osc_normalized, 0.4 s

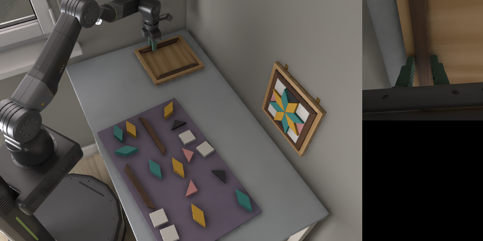R 786 -54 31, 3 4 -100, -54 -84 -5, 26. Base. Camera -277 -827 1169, 52 30 -80, 50 -87 0

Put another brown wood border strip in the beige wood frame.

[-0.031, -0.025, 0.109, 0.000, 0.002, 0.028, 0.52, 0.000, 0.000, 0.000]
